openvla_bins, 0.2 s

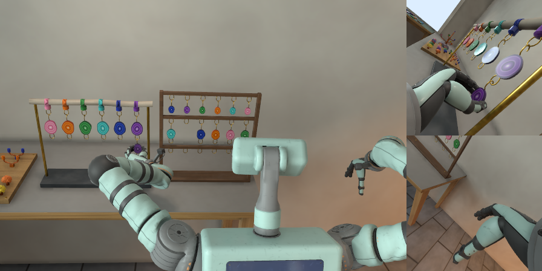R 491 154 1230, -6 88 46, -8 -47 88, 81, tips 13 -10 103, 18 89 104, 3 90 105. L -258 51 1484, -7 -47 88, 100 2 9, 27, tips 13 -18 105, 17 -57 105, 3 -58 105. Base. Camera 1707, 6 -88 -47

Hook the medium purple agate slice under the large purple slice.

128 128 128 128 128 128 255 128 128 128 128 128 128 128 128 128 128 131 130 128 128 128 38 128 128 128 128 128 128 128 128 128 128 128 128
